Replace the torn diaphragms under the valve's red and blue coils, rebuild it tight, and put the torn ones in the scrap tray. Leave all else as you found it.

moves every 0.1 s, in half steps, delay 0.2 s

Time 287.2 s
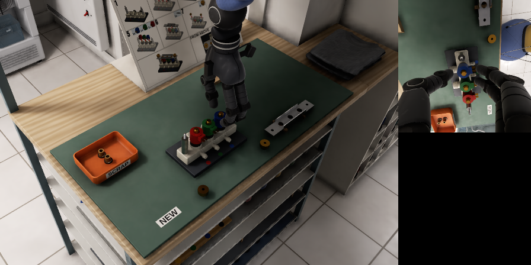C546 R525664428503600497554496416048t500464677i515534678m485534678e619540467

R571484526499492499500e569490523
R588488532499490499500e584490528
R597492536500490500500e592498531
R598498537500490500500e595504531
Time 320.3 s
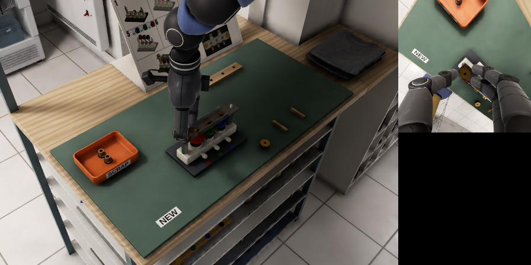C546 R503661407500600504500496600029t500474676i515525678m485525678e593504410

R503502500500430500500t500504500i500495500m500494500e512526565
R503510500500460500500e501530554
R500512497500484500500t500504500i500495500e495526535
R500506494t500504500i500495500m500494500e495522527
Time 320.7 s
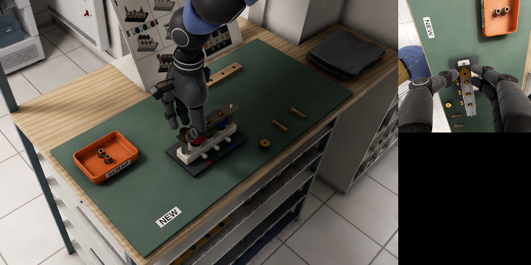C546 R504661407498600504447495585027t500474676i515524678m485524678e595504413

R499500496t500499500i500495500m500494500e497516520
Ri500495500m500499500
Ri500495500
Rt500502500i500499500m500496499
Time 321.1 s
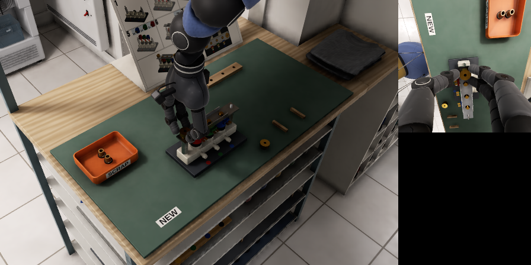C546 R504663407497600504441495581018t500477677i515517678m485517679e595507419

Rt500509497i500495497m500492497
R502498496500512500500t500510497i500494497m500491497e496518523
R500498494500538500500t500510497i500492497m500490497e498540554
R499498496500568500500t500511496i500490496m500489496e499562578
R497498497500592500500t500512496i500489496m500488496
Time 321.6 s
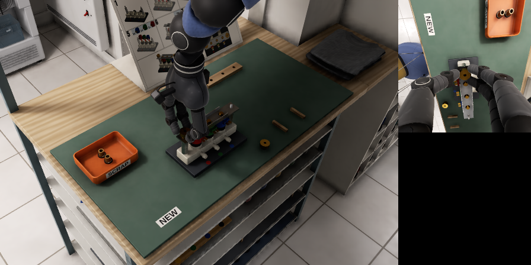C546 R504663407497600504444495583014t500479676i515516678m485516678e595508420

R497498497500602500500t500514494i500488495m500486494
R497496497501608499500t500516493i500487495m500485494
R497498497501608499500
R497498497500608500500
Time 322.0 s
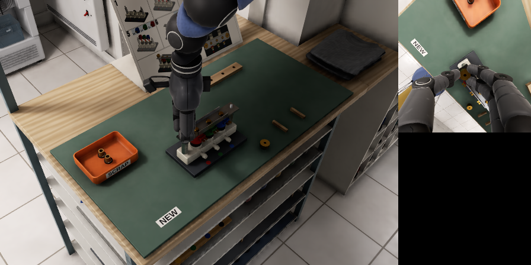C546 R503664407500600504500496600012t500480676i515514677m485515678e595519433

R499496499500608500500
R499498499500608500500
R497498500501608499500e495542530
R497496500501606499500
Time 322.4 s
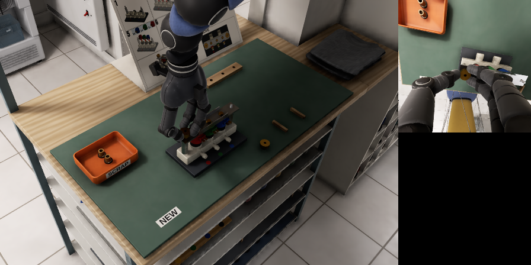C546 R503664407503600503571496571012t500480676i515514677m485515678e594528441

R497498500501608499500
R499498501500602500500e503542533
R500498500501594501500e506522521
R500498500501592501500
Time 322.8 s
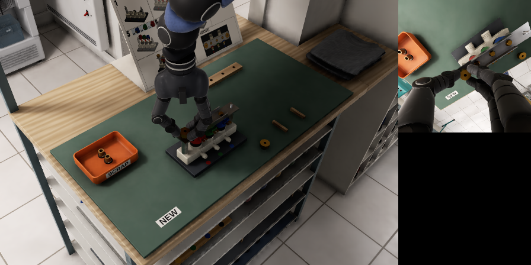C546 R503664408505600500600495500011t500480675i515514677m485515678e594536447

R500498500500598500500e506534527
R501498501500602500500
R501498501501600499500
R501498501500598500500e508536526
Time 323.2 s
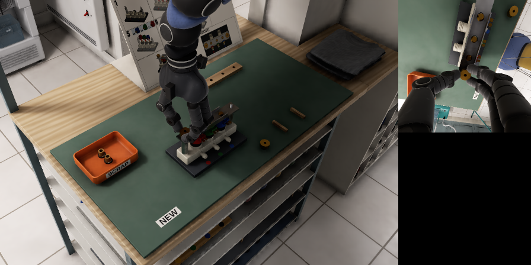C546 R503664408503600497576495436011t500480675i515514677m485515678e596542453

R501498501500598500500
R503498500501598501500
R503498500503598500500
R503498500501598499500e502532517
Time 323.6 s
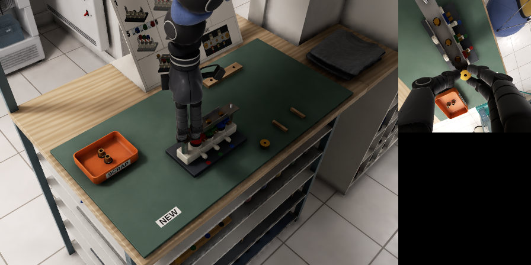C546 R503664408501600495514495401011t500481675i515514678m485515678e598549459

R503498500500598500500
R503498500500598500500e504524513
R503498500501598499500
R503498497501598499500
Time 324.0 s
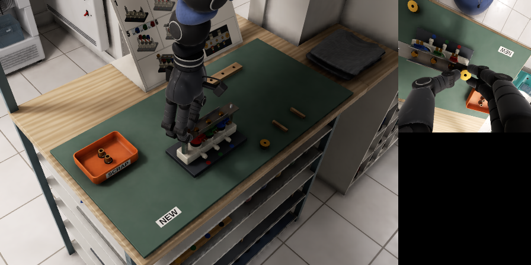C546 R503664408498600496453495412011t500481675i515514678m485515678e599556463

R503498497503598500500e496524507
R501498499503596500500
R501498499501594499500e493494493
R501498499500584500500t500510497i500491497m500490496e495474486
